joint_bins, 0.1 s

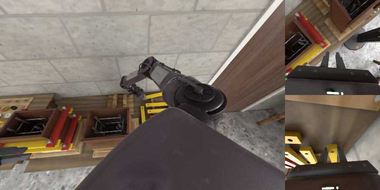R joints 71 35 -127 52 -70 -2 60, 420 -479 16, -31 -44 -84, 82 -57 0, 30. L joints 124 54 -119 111 -69 26 59, 460 191 353, 0 -26 -97, -100 -1 0, 21. Torso joints 787. Base. Camera 103 -58 757, 38 -46 -80, -77 -64 0

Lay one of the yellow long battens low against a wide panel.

134 133 129 138 124 125 130 0 128 128 128 128 128 128 128 48 128 128 128 128
